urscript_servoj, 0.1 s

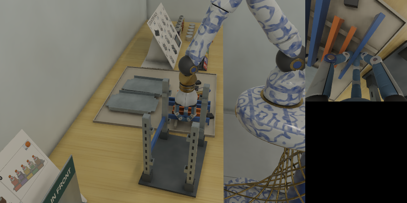R joints -8 33 11 122 -22 29 -53, 430 90 40, 0 -9 -100, 1 100 -9, 4, tips 0 -17 147, 5 4 146, -5 4 146. Torso joints 589. Base. Camera 367 1050 749, 17 -82 -55, -98 -20 0
servoj([-0.1350, 0.5681, 0.1858, 2.1230, -0.3827, 0.5113, -0.9331])
rq_move(248)
set_thumb([0.000, -0.017, 0.147])
set_index([0.005, 0.004, 0.146])
set_middle([-0.005, 0.004, 0.146])
set_torso([0.589])
set_base([0.000, 0.000, 0.0000])

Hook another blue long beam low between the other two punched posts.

rq_move(227)
set_thumb([0.000, 0.005, 0.135])
set_index([-0.018, -0.010, 0.126])
set_middle([0.019, -0.011, 0.126])
